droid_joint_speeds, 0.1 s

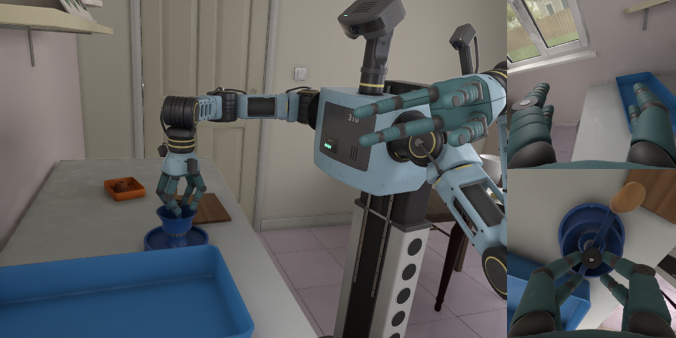R joints 88 18 -82 75 86 -96 -141, 531 -57 128, 0 0 -100, -95 -31 0, 24, tips 19 -19 131, 19 21 131, -19 21 131, -19 -21 131. L joints 9 53 56 134 -110 88 -95, 414 439 423, 97 0 -22, -6 -96 -26, 112, tips 19 66 131, 19 -66 131, -19 -66 131, -19 66 131. Torso joints 697. Base. Camera 757 735 495, -44 -84 -31, -89 44 7

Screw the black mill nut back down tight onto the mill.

[-0.02, -0.11, 0.05, -0.23, -0.05, -0.05, 1.44, 0.78, 0.000, 0.000, 0.000, 0.000, 0.048, 0.000, 0.000, -0.013, 0.000, 0.000, 0.000, 0.000, 0.00, 0.00, -0.01, 0.00, 0.00, -0.01, 0.00, 0.00, 0.000, 0.000, 0.000, 0.000, 0.000, 0.000, 0.000, 0.000, 0.000, 0.000, 0.000, 0.000, 0.000, 0.000, 0.000, 0.00]
